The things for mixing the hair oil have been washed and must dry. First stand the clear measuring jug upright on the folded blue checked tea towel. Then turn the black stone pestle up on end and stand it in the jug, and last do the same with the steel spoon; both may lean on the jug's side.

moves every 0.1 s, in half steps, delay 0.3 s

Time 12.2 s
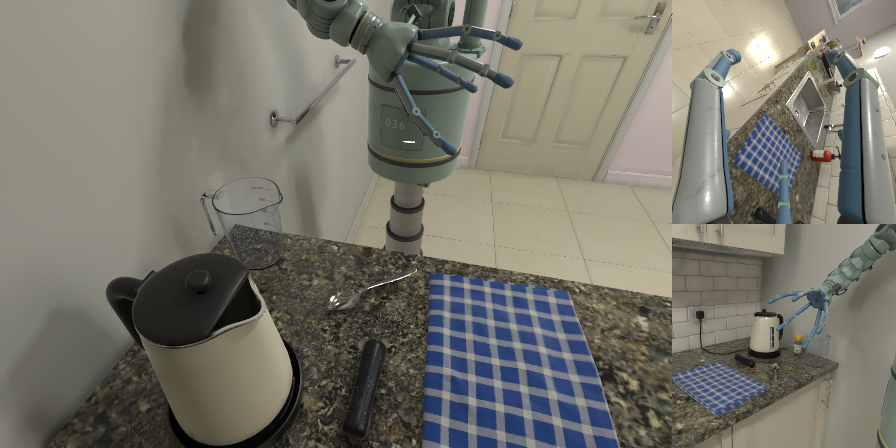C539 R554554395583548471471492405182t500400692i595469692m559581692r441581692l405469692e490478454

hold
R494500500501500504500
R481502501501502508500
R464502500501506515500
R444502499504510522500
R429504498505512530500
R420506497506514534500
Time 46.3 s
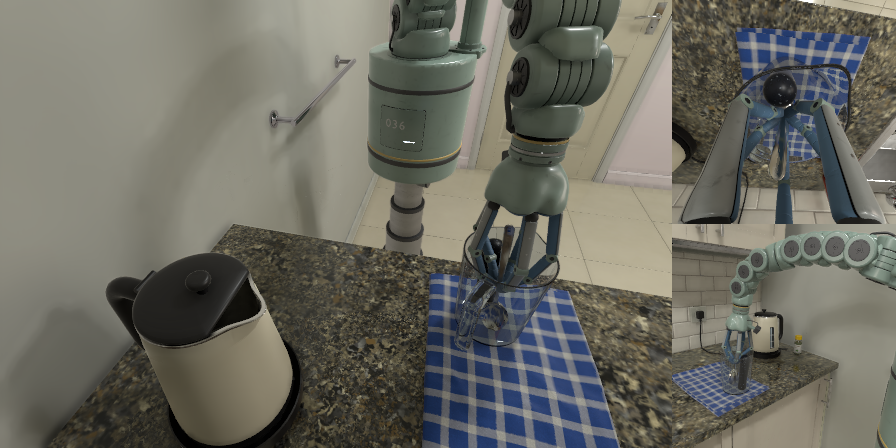C539 R556601338499599486544488411000t500492689i505498690m503504691r497505689l493498691e557500396

Rt499514493i485505492m491488494r508489493l520502491
R500498500t499510496i489504495m493491496r506492496l514501494
R501496502t500503498i496501498m498497498r502497498l505501498
R501494502t500499500i501500500m500501500r500501500l499500500
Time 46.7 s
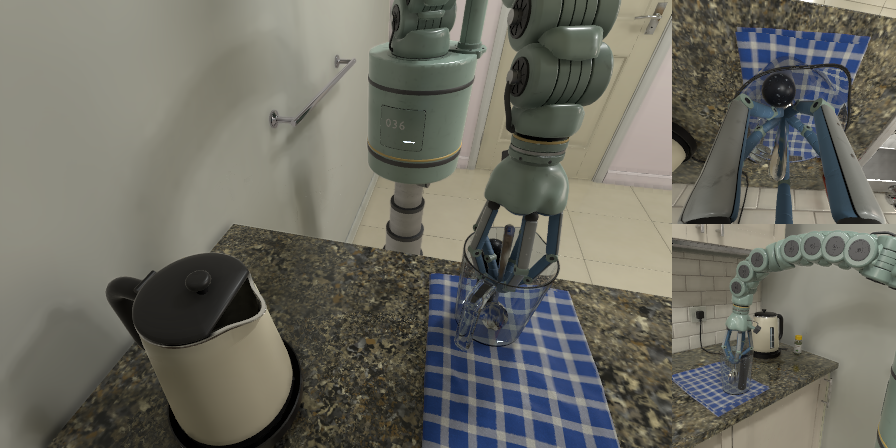C539 R555601338499599486544488411001t500492689i505498690m503505691r496505689l493498691e557500396

R501490504m501501500
R501484504m500499500
R505474507t500500499i500500499m500500499
R505462509t500499500i502500500m501501500r499502500l499500500
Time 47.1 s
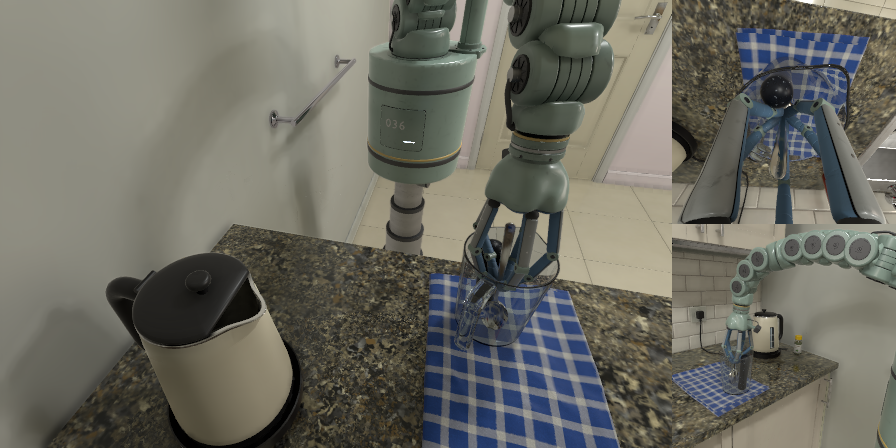C539 R556600338499599486544488411003t500490690i506498690m504505692r496506689l491497691e557499397

R508448510t500492501i510497501m506509500r495507501l491497500
R507436508t500495501i506498501m504506500r497505501l495499500
R505424507t500490501i510497501m506509500r494508502l492497500
R501418508500500500500t500496501i504499501m503504500r497504502l497499500
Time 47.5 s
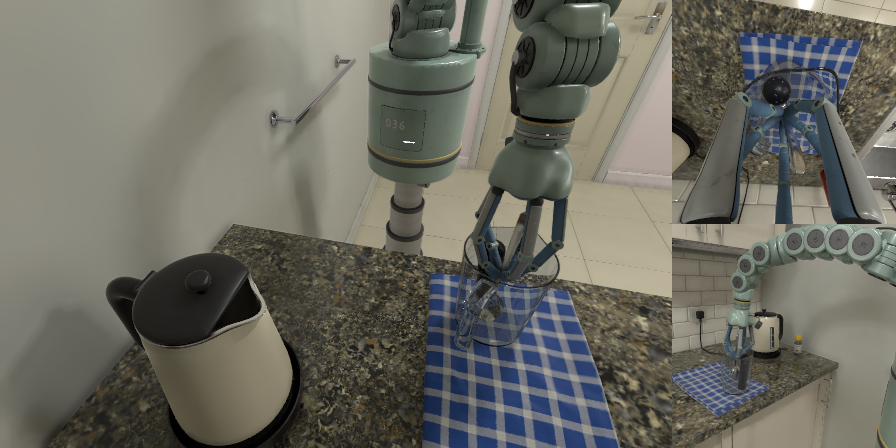C539 R556595340499599486544488411006t500489690i508498690m505506692r495507689l490497692e558495398

R499424520492500501500t500491501i508497501m505507500r494508501l492498500e500434540
R498438535485500499500t500488500i511496500m507509500r493510500l489496500e487426564
R502454546482500498500t500496500i504499500m502503500r497504500l496499500e472430576
R499466549480500499500t500495500i506498500m503504500r496505500l495498500
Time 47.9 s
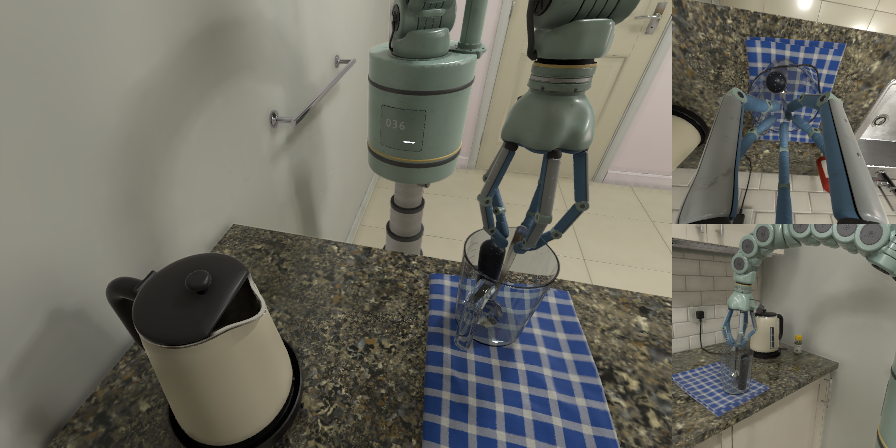C539 R557577341498599484544486411027t500479691i518494691m511516692r489515691l482494692e558480405

R501476551478500499500t500492500i508497500m505506500r495507500l493498500e458450577
R501480544480500499500t500492500i508498500m505506500r495506500l493498500
R502484535484498497500t500490500i510497500m506509500r494508500l490497500
R498492524490498497500t500488500i511496500m507510500r493510500l488496500
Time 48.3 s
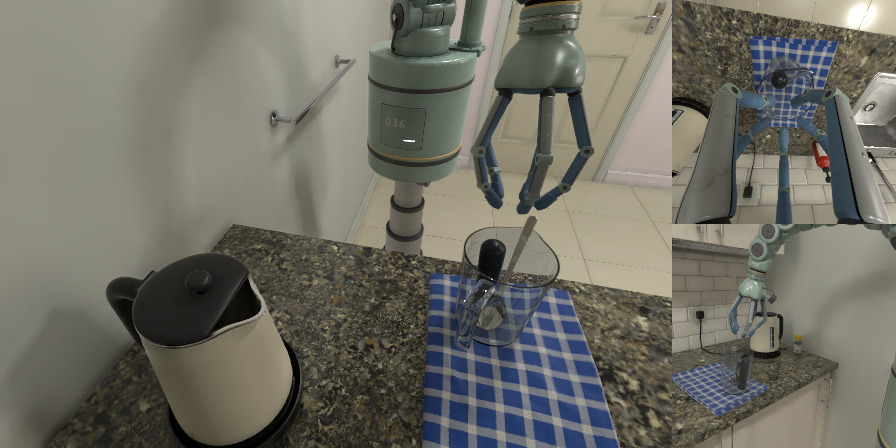C539 R557568349499596471543475414042t500472691i525492692m515521692r484522691l475492692e552468417

Rt500484500i515495500m509513500r491513500l485495500
R499498503t500487500i513496500m508511500r492511500l486496500
Rt500494500i509497500
Rt500499500
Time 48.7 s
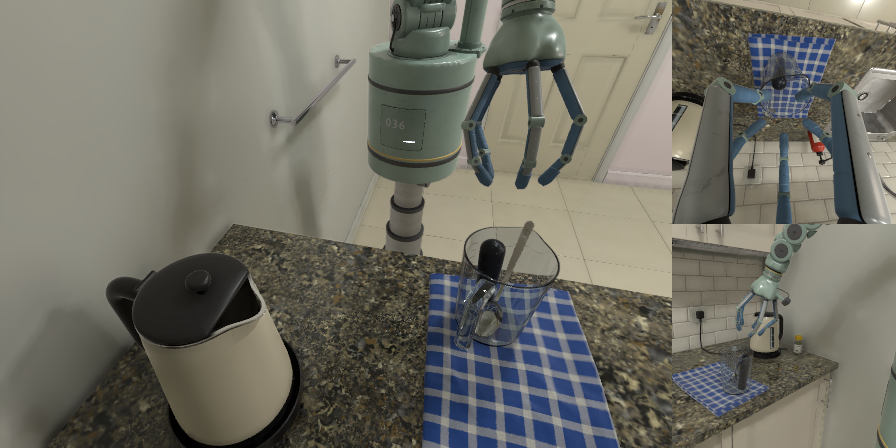C539 R558565356500591459544463418068t500458692i537488692m523532692r477532691l463488692e548462429

hold
hold
hold
hold
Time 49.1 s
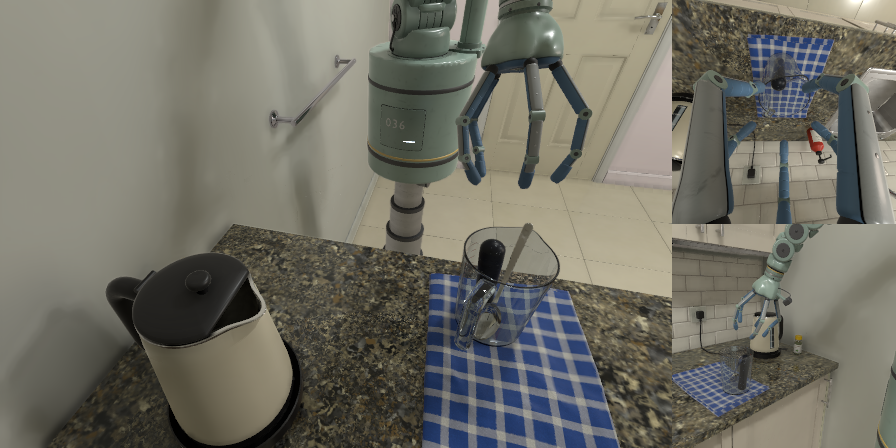C539 R557565356501591459544463418093t500446691i550484692m531542692r469543691l450484692e547462429

hold
hold
hold
hold
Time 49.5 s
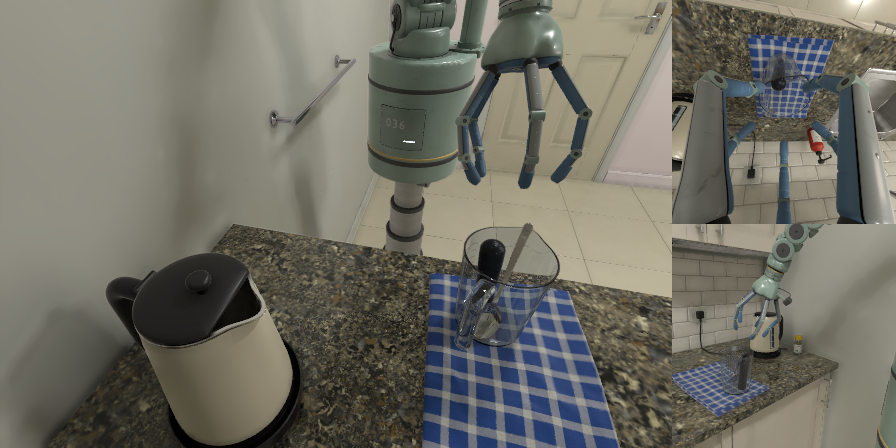C539 R557565356501591460544463418093t500446692i551484692m531542692r469543691l449484692e547462429

hold
hold
hold
hold
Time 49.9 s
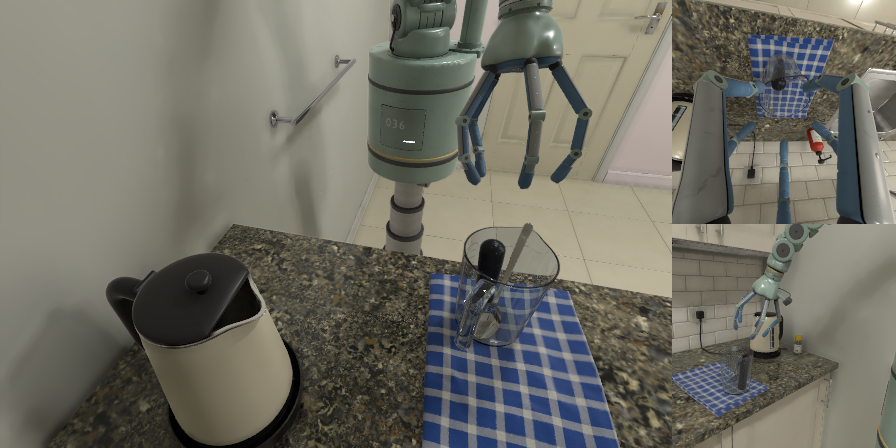C539 R557565356501591460544463418093t500446692i551484692m531542692r469543691l449484692e547462429

done
